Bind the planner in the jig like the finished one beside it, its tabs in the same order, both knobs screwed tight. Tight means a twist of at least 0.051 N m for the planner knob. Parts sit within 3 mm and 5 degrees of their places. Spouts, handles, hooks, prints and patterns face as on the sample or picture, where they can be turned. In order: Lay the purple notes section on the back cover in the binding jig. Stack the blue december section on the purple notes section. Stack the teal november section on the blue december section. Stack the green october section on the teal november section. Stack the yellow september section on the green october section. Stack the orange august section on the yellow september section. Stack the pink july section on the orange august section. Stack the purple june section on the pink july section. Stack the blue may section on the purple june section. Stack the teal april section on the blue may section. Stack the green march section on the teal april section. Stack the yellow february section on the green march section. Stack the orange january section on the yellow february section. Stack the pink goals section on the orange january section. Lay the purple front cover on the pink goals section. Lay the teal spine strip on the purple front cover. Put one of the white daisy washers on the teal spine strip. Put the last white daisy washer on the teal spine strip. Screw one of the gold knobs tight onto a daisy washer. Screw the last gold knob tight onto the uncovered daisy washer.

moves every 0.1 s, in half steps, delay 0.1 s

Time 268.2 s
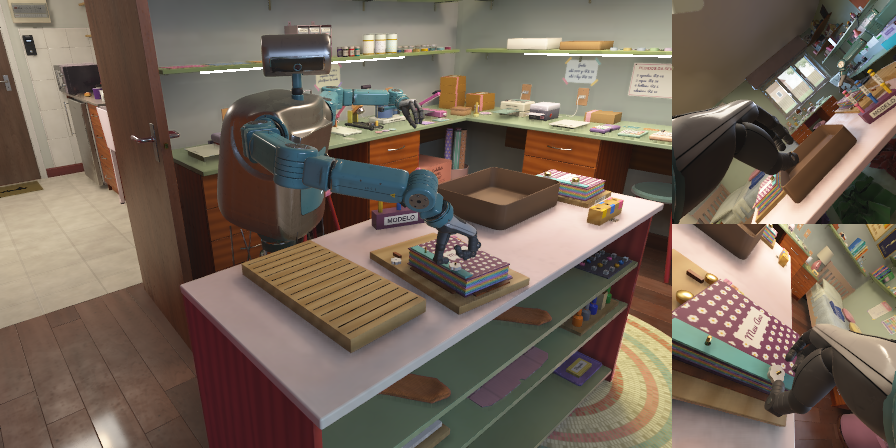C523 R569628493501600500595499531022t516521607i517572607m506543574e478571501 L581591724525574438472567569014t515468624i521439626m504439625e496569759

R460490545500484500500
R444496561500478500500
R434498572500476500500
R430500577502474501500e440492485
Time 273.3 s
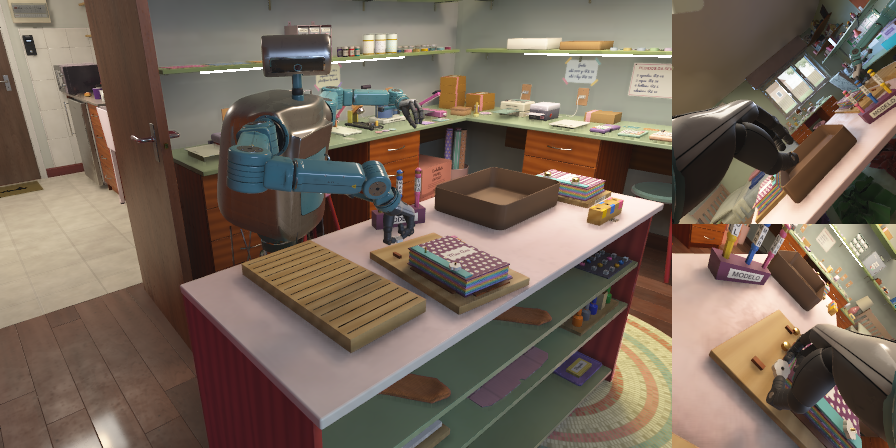C523 R542629524500600500576500564012t517527607i518565608m506544568e456571495 L581591724525574438472567569014t515468624i521439626m504439625e496569759

R556486461500490500500
R561496455500490500500
R560502456500490500500
R548500464500490500500t500502499i500497499
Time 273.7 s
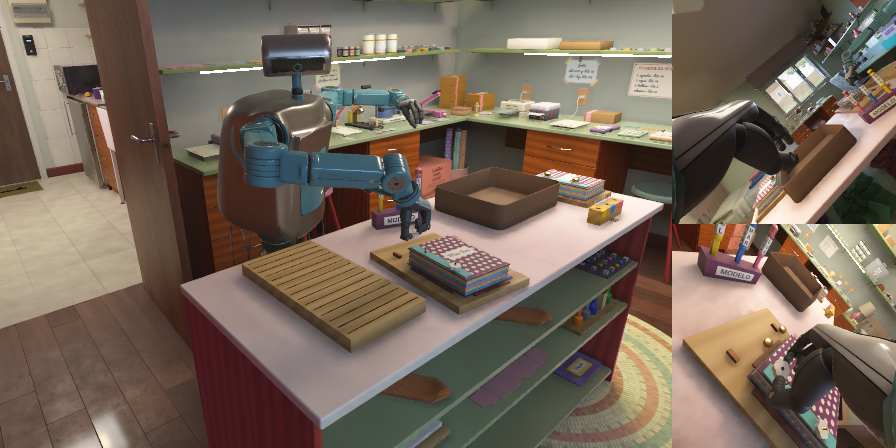C523 R555626515500600501571499571012t517527607i518565608m506544568e469570498 L581591724525574438472567569014t515468624i521439626m504439625e496569759

R530500477m500500499
R515500488498498499500i500496499
R508500493m500501498
Rt500501499i500497499m500501499
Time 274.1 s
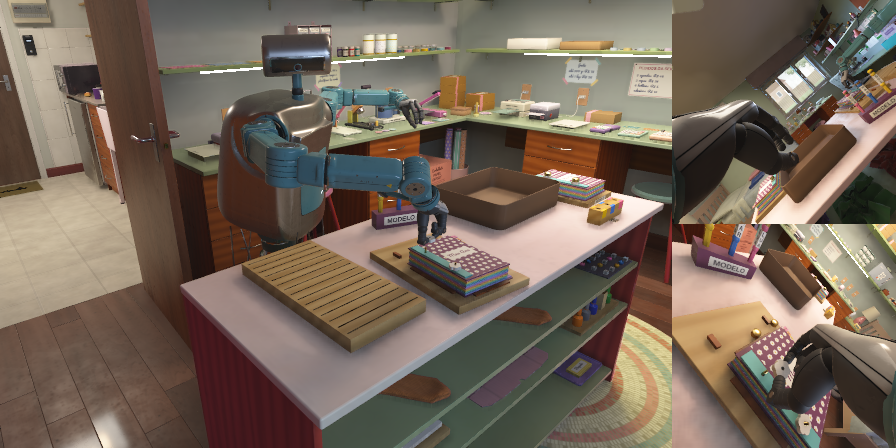C523 R559626511500600501569499573012t517527606i517565608m506544567e475571500 L581591724525574438472567569014t515468624i521439626m504439625e496569759

hold
R500500500m500500501
hold
hold
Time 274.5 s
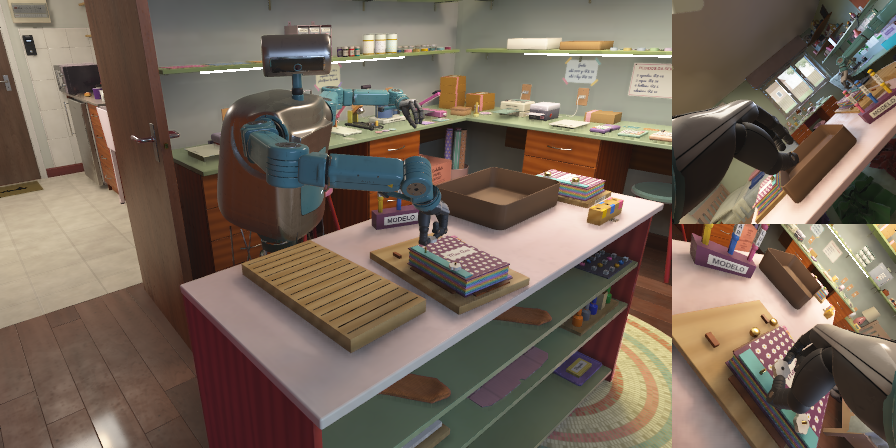C523 R559626511500600500569500573012t517527606i517565608m506544567e475571500 L581591724525574438472567569014t515468624i521439626m504439625e496569759

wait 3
R496502503
R494506504
R488512505500502500500
R487514509500504500500
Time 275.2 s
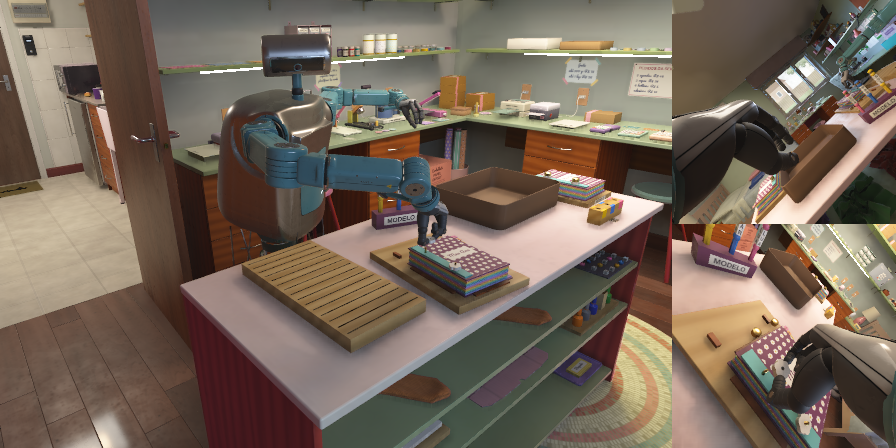C523 R558627512500600500569500572012t517527606i517565608m506544567e473572499 L581591724525574438472567569014t515468624i521439626m504439625e496569759

R487514507
R494514504
R499514502
R500510500
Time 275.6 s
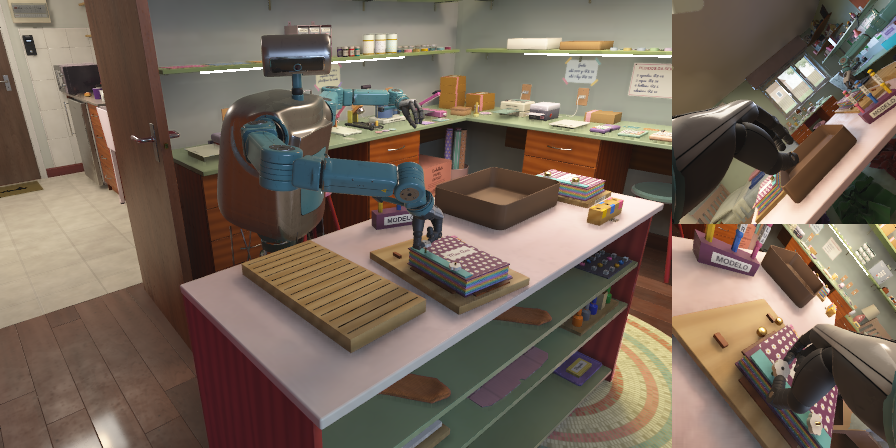C523 R556630513500600500570500571012t517527606i517565608m506544567e471573499 L581591724525574438472567569014t515468624i521439626m504439625e496569759

R500508500
R500506500
R500506500
R500506500
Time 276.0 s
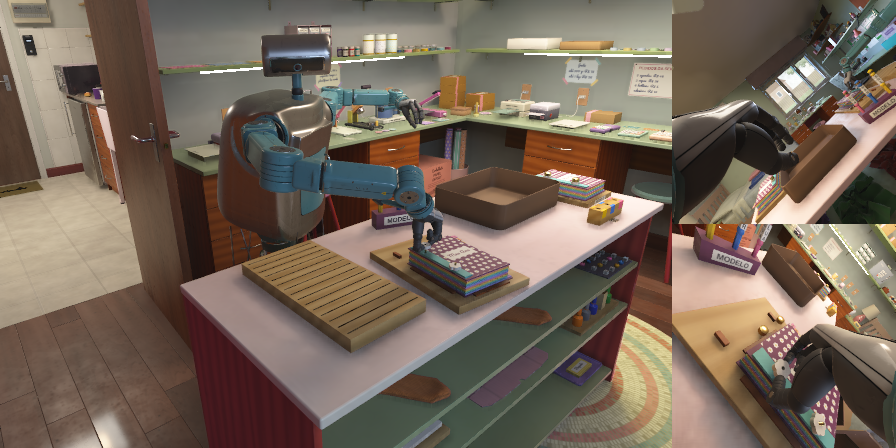C523 R556631513500600500570500571012t517527606i517565608m506544567e471573499 L581591724525574438472567569014t515468624i521439626m504439625e496569759

R500506500
hold
hold
R500502500i501496499m500500499
R500500500t500502500
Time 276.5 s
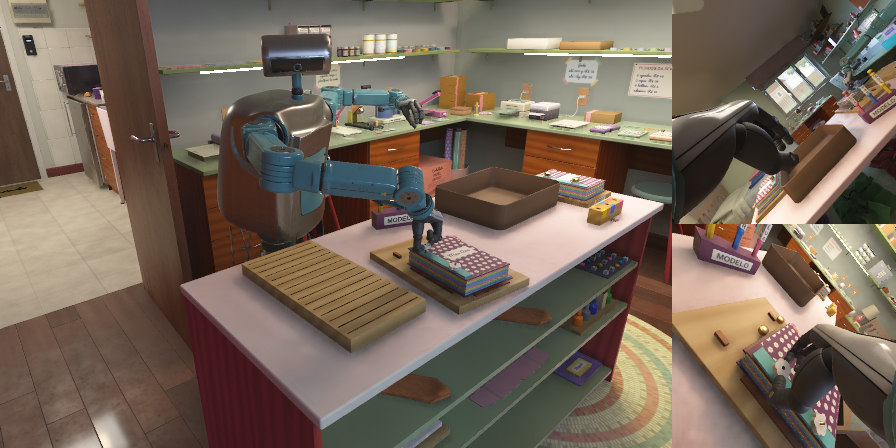C523 R556631513501600500570499571012t517527606i518565607m506544567e472573499 L581591724525574438472567569014t515468624i521439626m504439625e496569759

R500496500m500500498
R500494500
R502494501
R504498502t500501499i500497499
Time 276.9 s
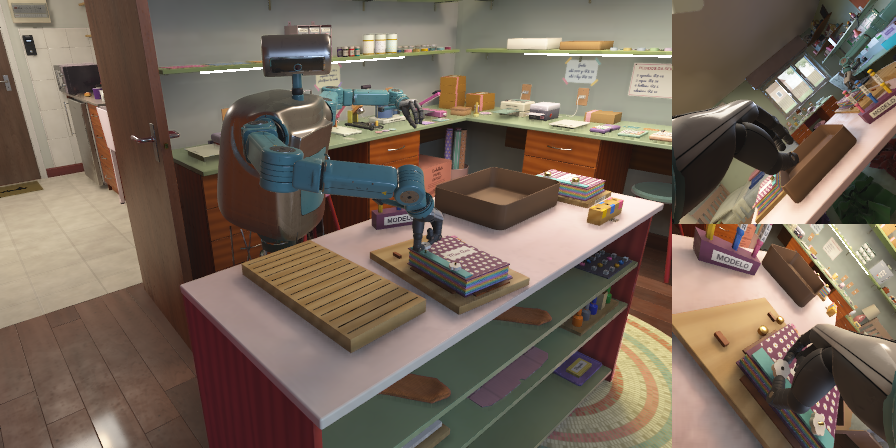C523 R556630513500600500570500571012t517527607i518565608m506544566e472573499 L581591724525574438472567569014t515468624i521439626m504439625e496569759

Rm500500501
R501504498m500500502
R500506500
R500506500e500496500
